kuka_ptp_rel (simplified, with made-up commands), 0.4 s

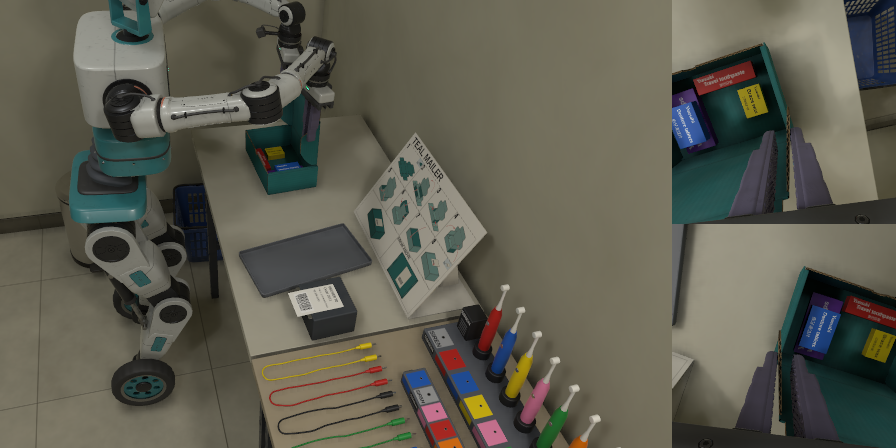R joints 102 15 -96 70 104 -94 37, 522 -72 994, -6 -1 -100, -30 95 1, 15. L joints 106 33 -100 88 106 -91 52, 490 159 993, -6 -1 -100, 2 100 -1, 15. Torso joints 358. Base. Camera 138 -1569 1997, 24 72 -65, 97 -24 9

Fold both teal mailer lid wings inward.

R: PTP_REL {A1 -0.14, A2 2.45, A3 0.73, A4 2.90, A5 -1.74, A6 0.57, A7 -15.41}
R: GRIP(18.5)
L: PTP_REL {A1 0.23, A2 2.36, A3 0.36, A4 2.91, A5 -1.83, A6 0.31, A7 -15.25}
L: GRIP(18.2)
